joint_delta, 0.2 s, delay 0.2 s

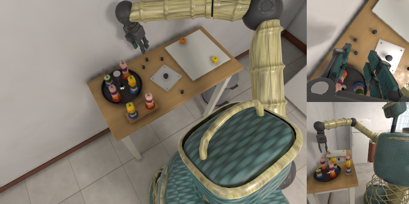R joints 123 10 70 88 -67 -86 -61, 741 123 176, 14 -16 -98, -75 -66 0, 39. Torso joints 467. Base. Camera 50 148 905, 44 -3 -90, -19 -98 -6

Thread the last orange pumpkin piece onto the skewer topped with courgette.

R488575467518468514456500 B500500500
